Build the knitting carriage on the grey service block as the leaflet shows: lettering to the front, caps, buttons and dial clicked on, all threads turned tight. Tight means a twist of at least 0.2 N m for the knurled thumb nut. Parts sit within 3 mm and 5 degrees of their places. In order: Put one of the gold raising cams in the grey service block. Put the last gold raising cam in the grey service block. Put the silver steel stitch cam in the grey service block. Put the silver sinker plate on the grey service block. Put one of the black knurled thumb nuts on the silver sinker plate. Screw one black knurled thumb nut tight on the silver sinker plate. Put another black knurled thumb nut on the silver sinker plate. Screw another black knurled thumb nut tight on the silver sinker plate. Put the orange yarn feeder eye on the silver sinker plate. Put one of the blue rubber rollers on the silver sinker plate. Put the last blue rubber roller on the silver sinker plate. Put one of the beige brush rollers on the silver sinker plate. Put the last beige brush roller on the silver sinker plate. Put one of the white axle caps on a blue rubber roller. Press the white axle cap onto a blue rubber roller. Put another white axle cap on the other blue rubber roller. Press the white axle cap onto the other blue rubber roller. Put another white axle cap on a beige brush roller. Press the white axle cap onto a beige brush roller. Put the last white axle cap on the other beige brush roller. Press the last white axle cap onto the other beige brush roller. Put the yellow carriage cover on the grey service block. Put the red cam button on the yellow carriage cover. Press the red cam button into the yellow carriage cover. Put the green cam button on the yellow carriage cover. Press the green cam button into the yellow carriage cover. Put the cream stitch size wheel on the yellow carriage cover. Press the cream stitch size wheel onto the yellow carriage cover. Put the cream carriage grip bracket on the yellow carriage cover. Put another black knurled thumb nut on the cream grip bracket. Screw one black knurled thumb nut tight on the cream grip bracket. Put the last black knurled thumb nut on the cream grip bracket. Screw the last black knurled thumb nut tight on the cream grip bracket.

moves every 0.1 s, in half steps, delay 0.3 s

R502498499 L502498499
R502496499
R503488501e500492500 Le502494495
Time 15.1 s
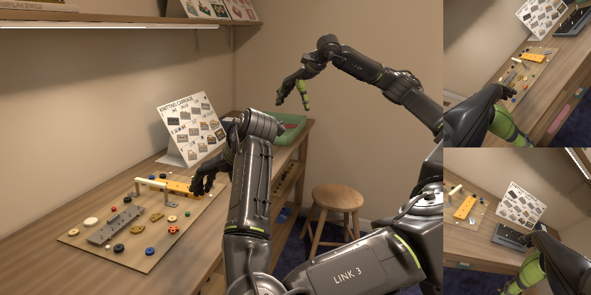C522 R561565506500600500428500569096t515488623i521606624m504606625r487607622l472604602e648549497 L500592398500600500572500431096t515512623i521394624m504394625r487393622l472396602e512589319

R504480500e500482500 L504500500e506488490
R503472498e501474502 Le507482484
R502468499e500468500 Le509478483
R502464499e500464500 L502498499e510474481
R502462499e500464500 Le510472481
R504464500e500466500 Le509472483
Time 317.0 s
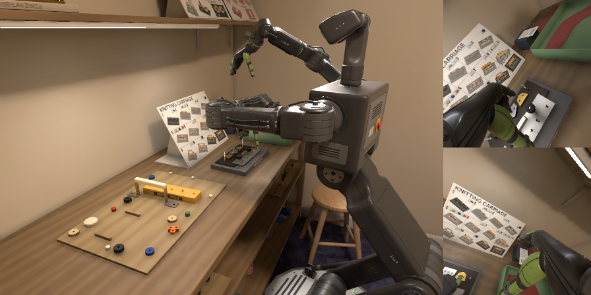C522 R521550600500600500421500561096t515488623i521606624m504606625r487607622l472604602e607535598 L527619568500600499560500420071t515512623i515396624m506457575r490460566l478461560e496568485

B490549474
B491539479
B494527486
B497513494
hold
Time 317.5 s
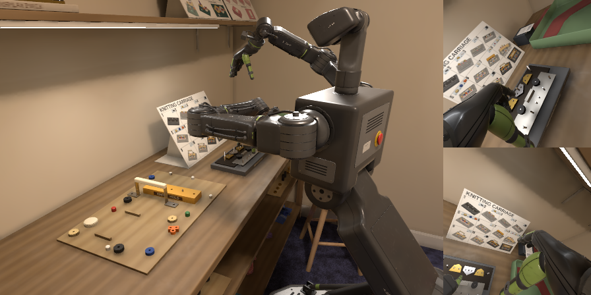C522 R519550580500600500428500570096t515488623i521606624m504606625r487607622l472604602e606535570 L523619547500600500552500414071t515512623i515396624m506457575r490460566l478461560e483568470

hold
hold
hold
hold
hold
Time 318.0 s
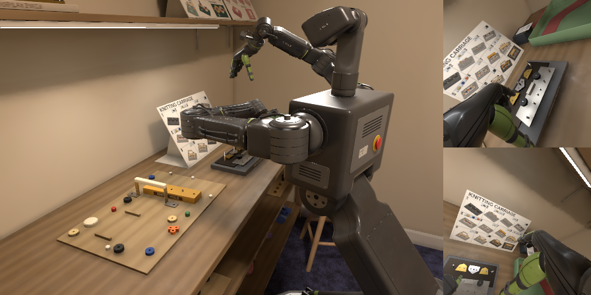C522 R519550577500600500430500571096t515488623i521606624m504606625r487607622l472604602e606535563 L522619544500600500549500413071t515512623i515396624m506457575r490460566l478461560e480568466

hold
hold
hold
hold
hold
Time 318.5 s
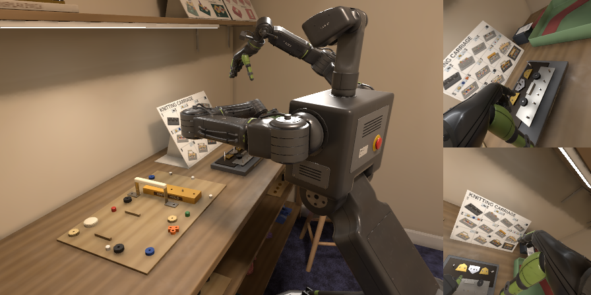C522 R519549576500600500430500571096t515488623i521606624m504606625r487607622l472604602e605535563 L521619543500600500550500413071t515512623i515396624m506457575r490460566l478461560e480568466

hold
hold
hold
L476500456501522497500t500490501i499505501
L455504415501544493500t500484501i499512501
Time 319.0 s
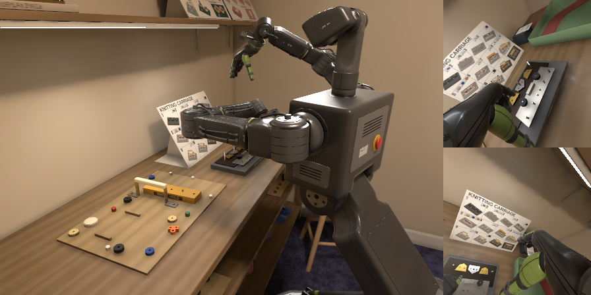C522 R519550576500600500430500571096t515488623i521606624m504606625r487607622l472604602e605535563 L522619543500600500549500413071t515512623i515396624m506457575r490460566l478461560e480568466

L443504394501552490500t500485501i500512501
L444504396500552491500t500487500e437500359
L447504401500552491500t500487500i500508499e455492362
L447506401500554491500t500488500i500510499
L447504401500554491500t500494500i500510500
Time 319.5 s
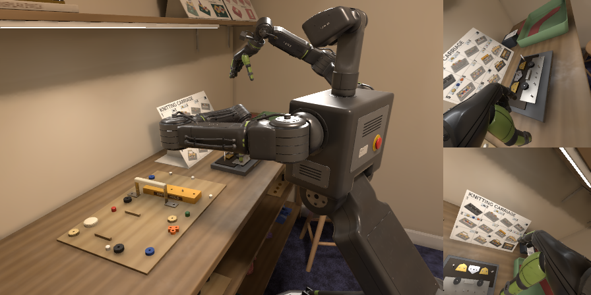C522 R519550576500600500430500571096t515488623i521606624m504606625r487607622l472604602e605535563 L512620527504600500521499402049t515497624i515409626m506457575r490460566l478461560e468569447

L445504402500552491500t500497500i500505500
L446506404498552492500t500502500i500501500
L445506402498552492500t501491499i501510499m500500499r500500499l501500499
L446506404496552493500t500498500i500503500m501500500r501500500l501500500
L446506404494552494500t501488499i501513499m500500499r500500499l500500499
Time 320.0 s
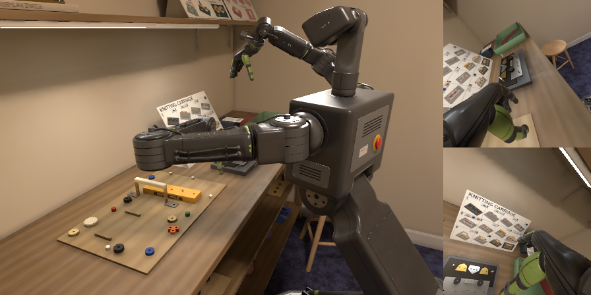C522 R519550576500600500430500571096t515488623i521606624m504606625r487607622l472604602e606535563 L498622500510599495472498404032t515485624i515420625m506457575r490460566l478461560e460568411

L448504403494554494500t499502500i499497500m500499500r500500501l500500501
L448504403493554495500t500503500
L451506404491554496500m500500501e505496484
L450506402490554494500e504494486
L448504403490554494500e502496492
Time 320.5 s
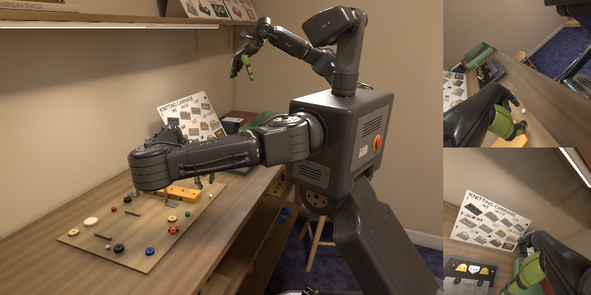C522 R519550576500600500430500571096t515488623i521606624m504606625r487607622l472604602e605535563 L483624474511599487430498429022t515479624i515427625m506456574r490460566l479461559e463570392

L449504405491554496500
L451504404491554496500
L453508407491552496500
L467526433494536497500
L484542463495520498500
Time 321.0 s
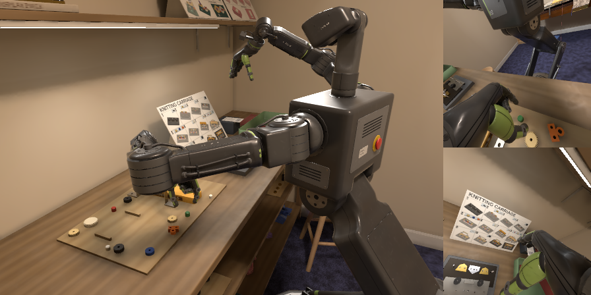C522 R519550576500600500430500571096t515488623i521606624m504606625r487607622l472604602e605535563 L468626448505597476404498471028t515483624i515423625m506457575r490460567l479461560e465569387

L494532485
hold
hold
L504496500
L504498500
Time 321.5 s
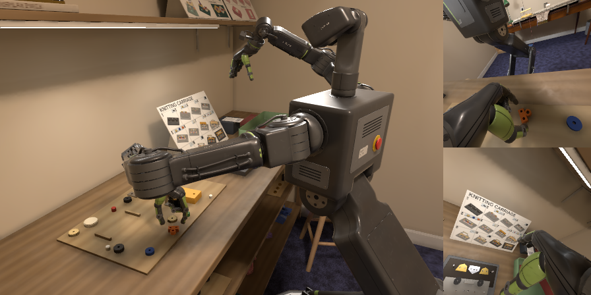C522 R519550576500600500430500571096t515488623i521606624m504606625r487607622l472604602e605535563 L461633435502596472400500493028t515483624i515423625m506457575r490460567l479461560e465571386

L504506500500502500500
L506514499
L506518499500502500500
L504518500
L503514501
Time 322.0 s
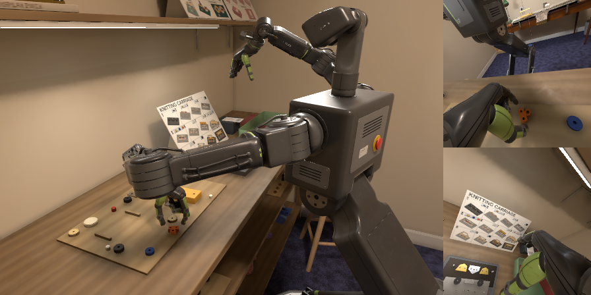C522 R519549576500600500430500571096t515488623i521606624m504606625r487607622l472604602e605535563 L462634435501596471400500494028t515483624i515423625m506457575r490460567l479461560e465571386

L502510499
hold
hold
hold
L502498499i500500501
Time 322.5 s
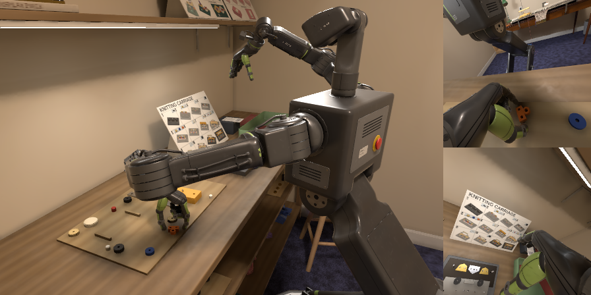C522 R519549576500600500430500571096t515488623i521606624m504606625r487607622l472604602e605535563 L462638435501596471400500495028t515483624i515423625m506457575r490460567l479461560e465573387

L502496499t499500501
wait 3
Lt500500499
hold
L504498500
Li500501499
hold
L503496501
hold
hold
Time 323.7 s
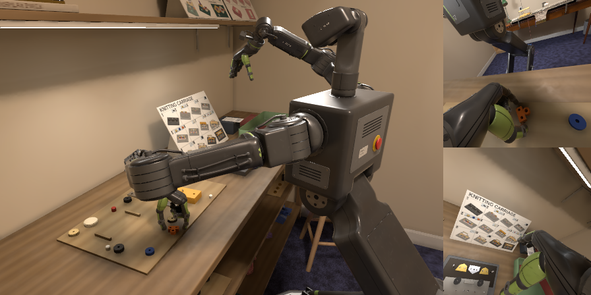C522 R519550576500600500430500571096t515488623i521606624m504606625r487607622l472604602e605535563 L463638435501596471400500495028t515483624i515423625m506457575r490460567l479461560e465572387

L503498501t500496500i500504500
hold
Lt500496500i500504500
Lt500497500i500504500
Lt500497500
Lt500497500i500504500
Lt500497500i500504500
Lt500497500
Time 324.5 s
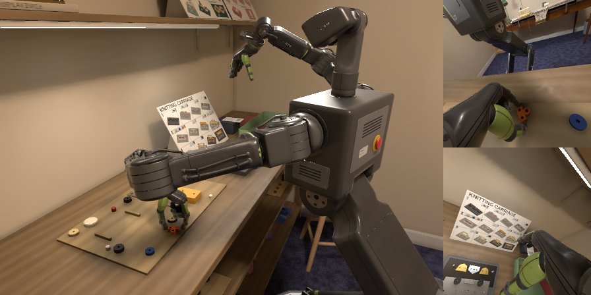C522 R519550576500600500430500571096t515488623i521606624m504606625r487607622l472604602e605535563 L463638436501596471400500495022t515479624i515428625m506457575r490460567l479461560e465572387

Lt500497500i500504500
Lt500499500i500502500r500500499l500500499
Lt501495499i501506499m500500498r500500498l500499498
Lt501490498i501510497m500500497r500500497l501500497
Li501510497m500500497r500500497l501499497
Lt500488498i501511498m500500497r500500497
Li501510498m500500497r500500497l501500497
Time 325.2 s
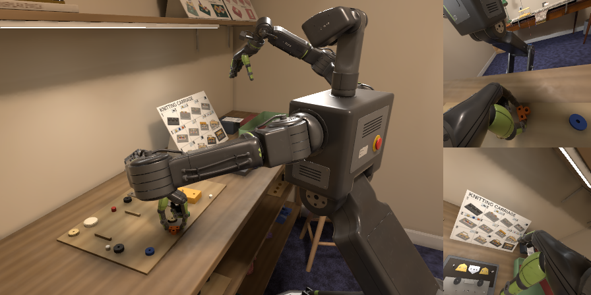C522 R519550576500600500430500571096t515488623i521606624m504606625r487607622l472604602e605535563 L463638436501596471400500495016t515476624i515432625m506457574r490460565l478461559e465572387

Lm500500497r500500497l500500498
Lm500500497r500500497l500500498
L502480499t501489497m500500497r500500497l500500498
L502450499e501480493
L503430501m500500497r500499497l500499498e501474490
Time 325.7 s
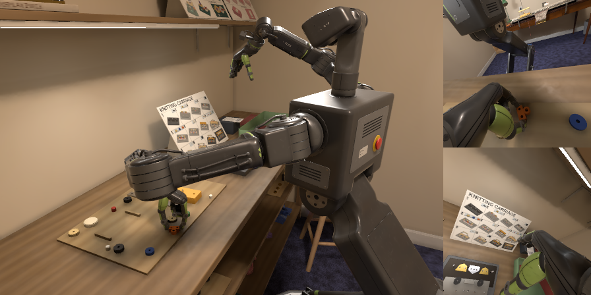C522 R519550576500600500430500571096t515488623i521606624m504606625r487607622l472604602e605535563 L463638436501596471400500495015t515475624i515433625m506457569r490460561l479460555e465572387

L503424501
L503440501
L503470501i502511497m500499498r500499499l500499499
hold
hold
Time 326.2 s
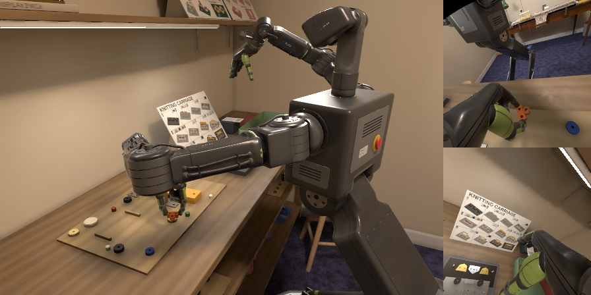C522 R519549576500600500430500571096t515488623i521606624m504606625r487607622l472604602e605535563 L463624435501596472400499495015t515475624i515433625m506457565r490459557l479459552e466568385

Lm500499499r499498499
B500499496
B501497484
B503493467
B505490451
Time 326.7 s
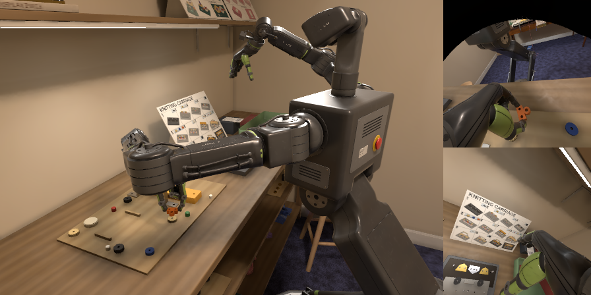C522 R519550576500600500430500571096t515488623i521606624m504606625r487607622l472604602e605535563 L463622436501596472400500495016t515475624i515433625m506455563r490458556l478459551e466567385

B506488440
B505487436
B505486435
B505488441
B504490451
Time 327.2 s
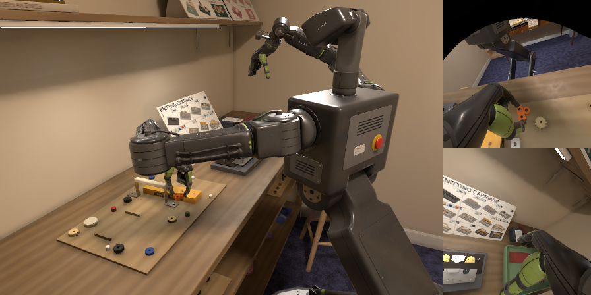C522 R543550590500600500443501582096t515488623i521606624m504606625r487607622l472604602e623535563 L465622461496596472401500511016t515475624i515433625m506455562r490457556l478459551e460567406

B503493466
B502496482
hold
hold
hold
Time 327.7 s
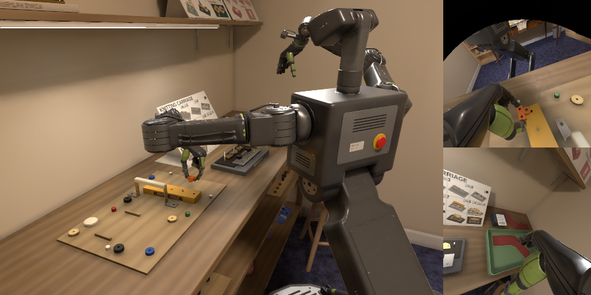C522 R573550600500600500458500591096t515488623i521606624m504606625r487607622l472604602e649535559 L473622487491596473404499529016t515475624i515433625m506455562r490457556l478459551e458567437

hold
hold
L532498542500478500500
L559498581501456502500
L570498596501450502500
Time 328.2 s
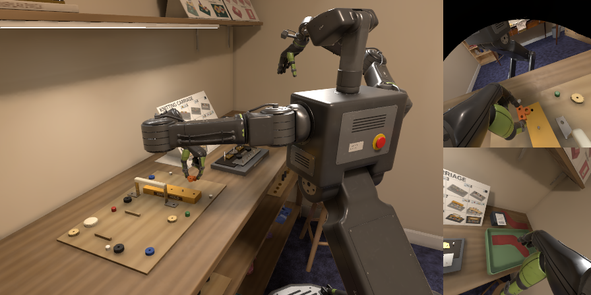C522 R573549600500600500458500591096t515488623i521606624m504606625r487607622l472604602e650535559 L472622487491596473404500529016t515475624i515433625m506455562r490457556l478459551e458567439

L571496595503448501500
L570496594502448499500e505502545
L570496594503448501500e506500543
L571498595503446501500e507502546
L571498595503446501500
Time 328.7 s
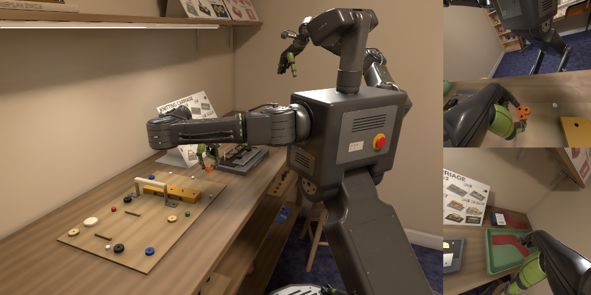C522 R573550601500600500458500591096t515488623i521606624m504606625r487607622l472604602e650535559 L488622509502596472401499490016t515475624i515433625m506455562r490457556l478459551e459569449

L570496594503448501500
L570496594503448501500
L570498594504448500500e517498555
L570496594504448500500t502489498e520490556
L572496593503448501500e524482564
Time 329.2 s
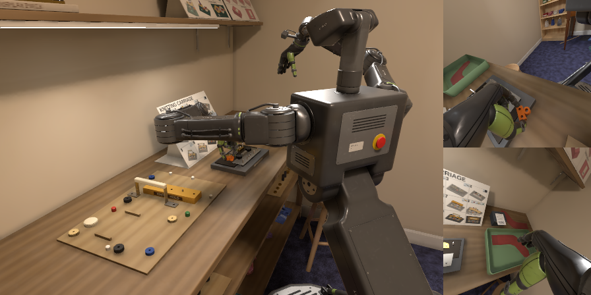C522 R573550600500600500458500591096t515488623i521606624m504606625r487607622l472604602e650535559 L507622535514596476417498445016t515475624i515433625m506455562r490457556l478459551e461570462

L568500586503452501500
L548522558503466501500
L524536530504480500500
L508530510
L503510501
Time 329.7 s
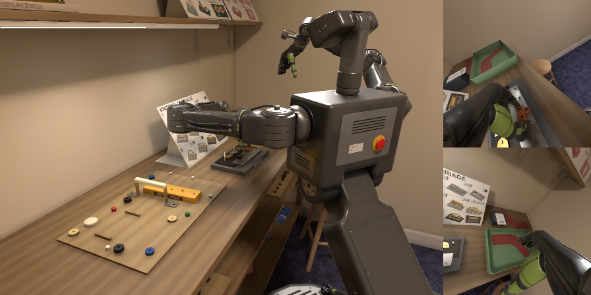C522 R573550601500600500458500591096t515488623i521606624m504606625r487607622l472604602e650536559 L526623559523596485449499414016t516475624i516433625m506455562r490457556l478459551e467567478

hold
L501498497
hold
hold
L499496498
hold
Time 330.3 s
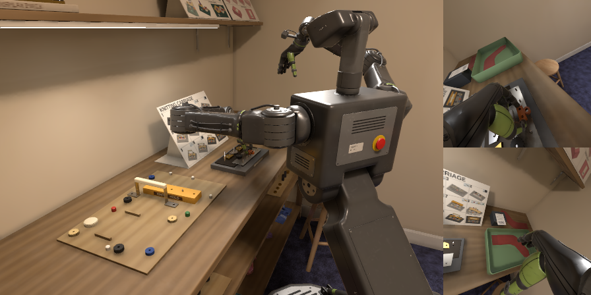C522 R573550600500600500458500591096t515488623i521606624m504606625r487607622l472604602e650536559 L528628562524596488455500411016t516475624i516433625m506455562r490457556l478459551e469569481

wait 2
L502502499500502500500
L504506500501504497500
L506508499501504497500
L503508498
L501506497
L501502497
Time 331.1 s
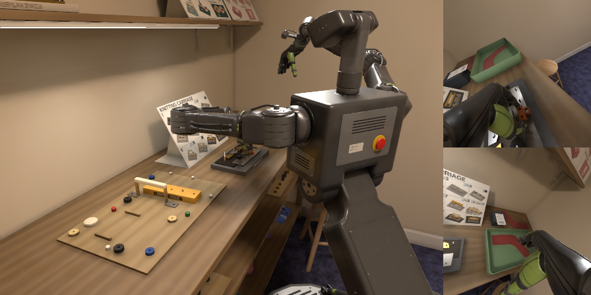C522 R573550600500600500458500591096t515488623i521606624m504606625r487607622l472604602e650536559 L528629562525596488453501412016t516475624i516433625m506455562r490457556l478459551e469570481

hold
hold
L501500497
L501504497
L499506498
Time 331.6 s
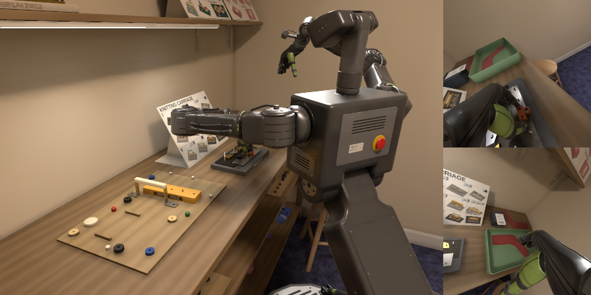C522 R573550600500600500458500591096t515488623i521606624m504606625r487607622l472604602e650536559 L528630562525596487452501412016t516475624i516433625m506455562r490457556l478459551e469571481

L500506500
hold
Lt499489497
hold
hold
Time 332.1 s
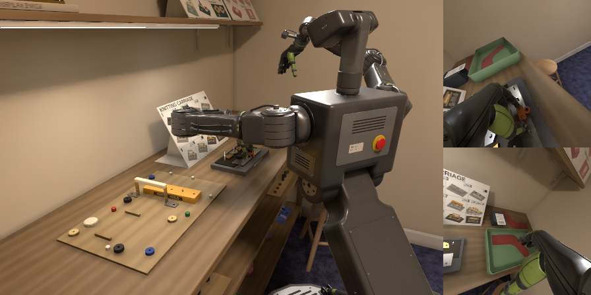C522 R573549600500600500458500591096t515488623i521606624m504606625r487607622l472604602e650536559 L528631562525596487453501412016t516475624i516433625m506455562r490457556l478459551e469572481

L501500497t500494499i501505499
Lt501500500i500500501
Lt500502500i500498500
Lt500504500i500497500
hold
L501494497i500498500
L501470497
L500446500500500500500i500499500m500501502r500501502l500501502
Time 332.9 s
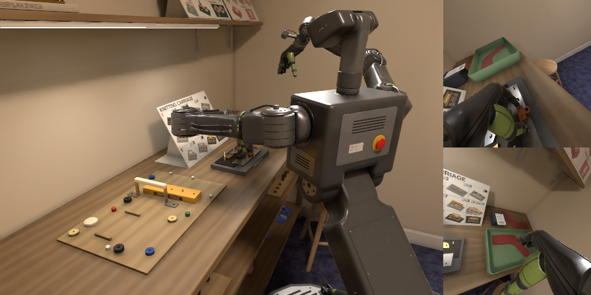C522 R573550600500600500458500591096t515488623i521606624m504606625r487607622l472604602e650536559 L528631562525596487453501412019t516477624i516431625m506455562r490457556l478459551e469572481

L502456499i500498500m500502507r500502504
Lt499500500m500501508r501503505l501502505
L499496498i499499500m500501507r500501506l501501503
Lm500500505r500500504
Li500499500r500501501l500500502
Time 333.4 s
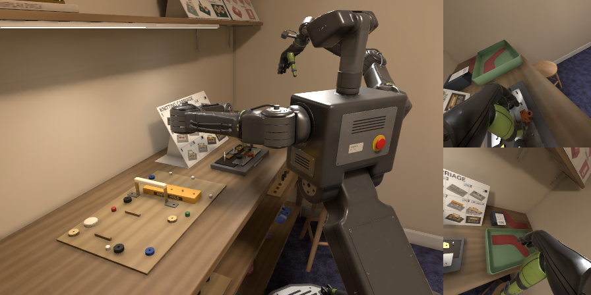C522 R573550600500600500458500591096t515488623i521606624m504606625r487607622l472604602e650536559 L528624562525596487452500412022t516480624i516429625m506456565r490458558l478459552e469569481

Lt500503501i501495501m500500506r500501500
Lt500513502i502486502m499497521r500501501
Lt500524501i504476501m498477543r500500502l500500502
Lt500527498i506476499m499445546r500500502
Lt500520497i506481497m501446530r500500502
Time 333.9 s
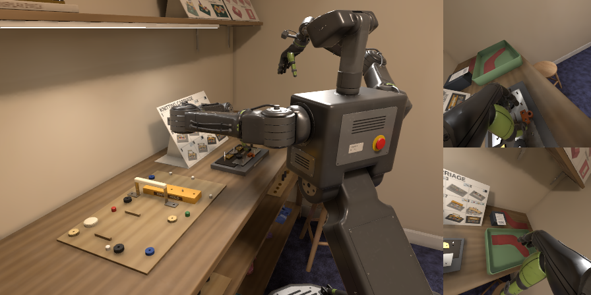C522 R573550601500600500458500591096t515488623i521606624m504606625r487607622l472604602e650536559 L528624562525596487452500412024t515480624i515426626m506457574r490460563l478461557e469569481

Li505490497m502459509l501500501
Lm501482500r500499501
hold
Lm500497500
hold
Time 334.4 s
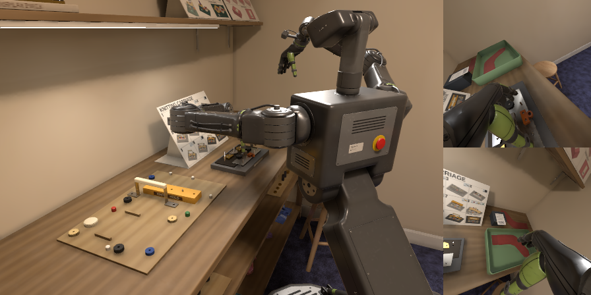C522 R573550600500600500458500591096t515488623i521606624m504606625r487607622l472604602e650536559 L528624562525596487452500412096t515511623i523396625m506402626r490460565l478461559e469569481

hold
L495496496t500498501i500502501m500501500
L465492483502500503500t500484501i500517501m500512500
L431486470503498505500t500489501i500516501e474490450
L406488459504498507500t500488501i500512500m500512500e470488439
L396494453502498508500i500511500m500512500
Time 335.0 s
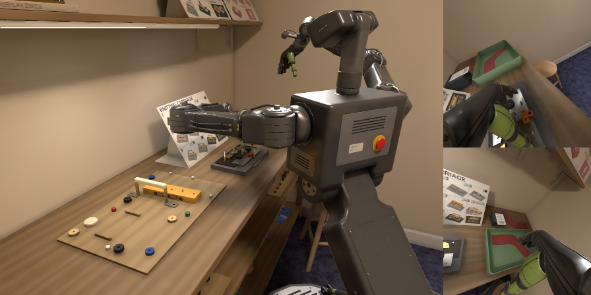C522 R573550601500600500458500591096t515488623i521606624m504606625r487607622l472604602e650536559 L527624561524596487452500412096t515511623i524395624m506395625r490460566l479461559e469569481

L392500450502498508500t500497499i500513500m500512500
L392494455504498507500t500498498i500512500m500512500
L392498455503498510500t500493499i500511500m500512500e486496437
L392498455503498510500t500490500i500505500m500511500
L392498455503498510500t500489500i500504500m500505500
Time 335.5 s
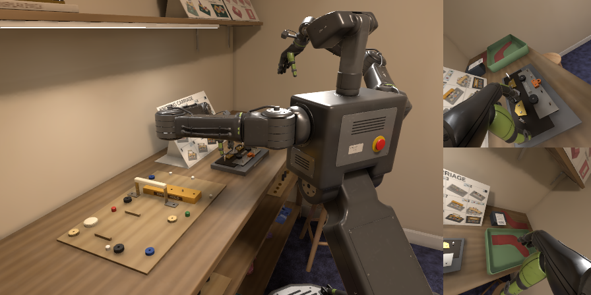C522 R573549600500600500458500591096t515488623i521606624m504606625r487607622l472604602e650536559 L500622550518598491454500411063t515496625i524420625m506416625r490460566l479461559e461568463

L393500452502498508500t500489500m500504500
L393496452502498508500t500499500i500502500
L394498454503498510500t500496499i500504499m500505499r500500499l500500499
L392498455503498510500t500499500i500501500m500501500r499500500l500501500e499492473
L394498454503498510500t500493499i500502499m500502499r500500499l500500499
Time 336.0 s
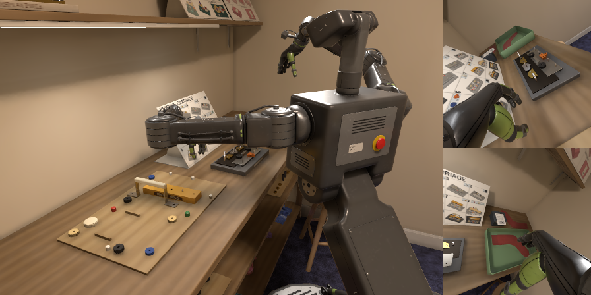C522 R573550600500600500458500591096t515488623i521606624m504606625r487607622l472604602e650536559 L469622538511599495456500410040t515483625i524428625m506427625r490460566l479461559e458568447

L394496454503498510500t500497500i500498500m500498500r500500501l500500501
L397500455502498508500
L409510459502498508500
L427522467502498508500
L460540481
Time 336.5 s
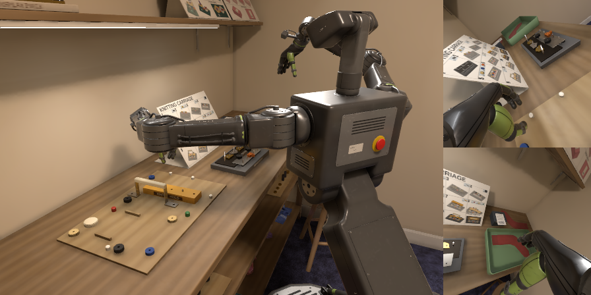C522 R573549600500600500458500591096t515488623i521606624m504606625r487607622l472604602e650536559 L439622526503600499458500409034t515478624i524430625m506429625r490460566l479461559e458568440

L489548492
L502532499
hold
hold
hold
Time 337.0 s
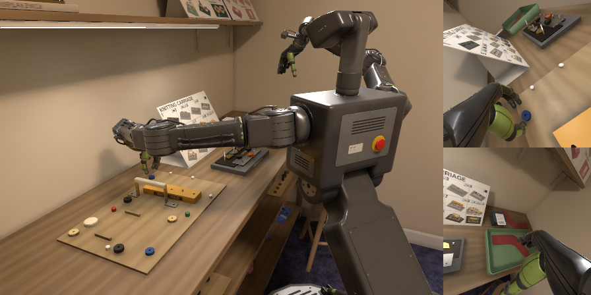C522 R573550600500600500458500591096t515488623i521606624m504606625r487607622l472604602e650536559 L426632521500600500459500409035t515479624i524428625m506428625r490460566l479461560e458572442

hold
hold
hold
L504496500
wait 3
L503508498502500499500
L503520496501500497500
L501522497
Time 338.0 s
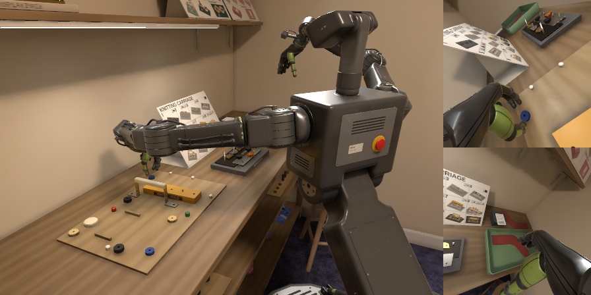C522 R573550600500600500458500591096t515488623i521606624m504606625r487607622l472604602e650536559 L426632521499600500459500409035t515479624i524428625m506428625r490460566l479461560e458572442

L502520499
L504514500
L503510498e499498507
hold
L502500499
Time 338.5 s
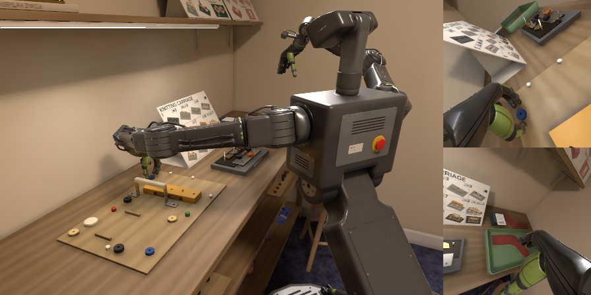C522 R573550600500600500458500591096t515488623i521606624m504606625r487607622l472604602e650536559 L426637521501600500459501409035t515479624i524428625m506428625r490460566l479461560e458574443

hold
Lt500499500
Li500500501
hold
L503500501
hold
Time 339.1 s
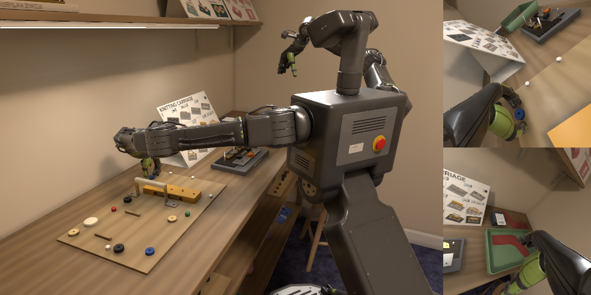C522 R573550600500600500458500591096t515488623i521606624m504606625r487607622l472604602e650536559 L426638521501600501459501409035t515478624i524428625m506428625r490460566l479461560e458573444

L502500499
hold
Li499498500
Lt500496500i500505500m500504500
hold
Lt500496500m500504500
Lt500496500i500507499m500504500
Li500507499m500504500
Lt500497500m500504500
Lt499497500i500505500m500504500
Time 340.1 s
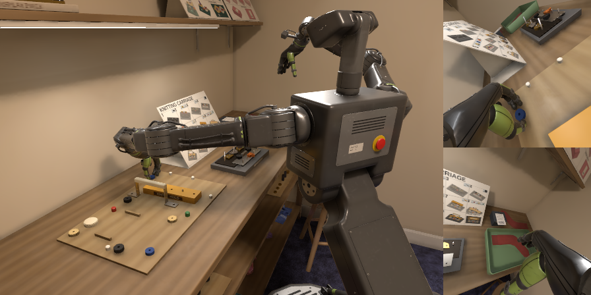C522 R573550600500600500458500591096t515488623i521606624m504606625r487607622l472604602e650536559 L426638521501600501459501409027t515474624i524432626m506432625r490460566l479461560e458573444

Lt500502500m500504500
Lt499500500i499500500m501500500
Lt500495499i499500499m500501499r500500498l500500499
Lt501491498i499501499m500501499r500500497l501500497
Lm500502499
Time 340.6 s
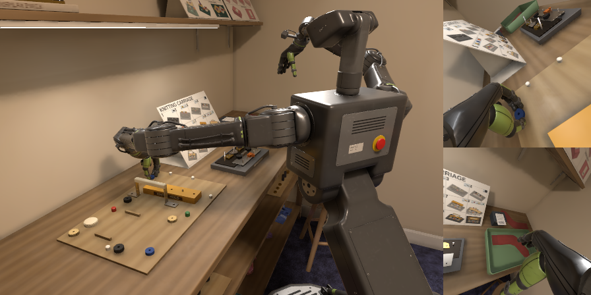C522 R573549600500600500458500591096t515488623i521606624m504606625r487607622l472604602e650536559 L426638521501600501459501409018t515472624i524440625m506437625r490460566l479461560e458573444

Li500503499m500503499r500500497
Lm500504499r500500497l501500498
Ll500500498
L505496502r500500497l500500498
L518476504502506499500r500500497l500500498
